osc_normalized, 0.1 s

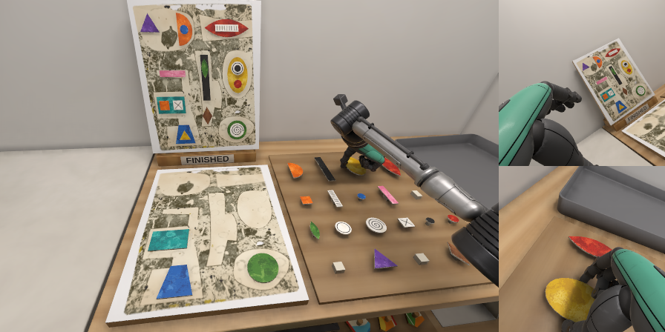R 677 -425 29, 31 -2 -95, -8 -100 0, 36, tips 15 11 124, 15 81 126, 6 43 75, -10 40 66, -22 39 59. L 355 362 303, 49 -45 -75, -72 26 -64, 96, tips 15 12 123, 21 -106 124, 4 -106 125, -13 -107 122, -28 -104 102. Base. Head -9 26. Camera 166 -14 421, 80 -14 -58, -15 -99 3

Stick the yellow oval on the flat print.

[0.001, 0.000, 0.005, 0.000, 0.000, 0.000, 0.58, 0.000, 0.000, 0.000, 0.000, 0.000, 0.000, 0.000, 0.000, 0.000, 0.000, 0.000, 0.000, 0.003, 0.000, -0.007, 0.000, 0.000, 0.000, 0.000, 0.000, 0.000, -1.00, 0.000, 0.000, 0.000, 0.000, 0.000, 0.000, 0.000, 0.000, 0.000, 0.000, 0.000, 0.000, 0.000, 0.000, 0.000, 0.000, 0.000, 0.000, 0.000, 0.000]
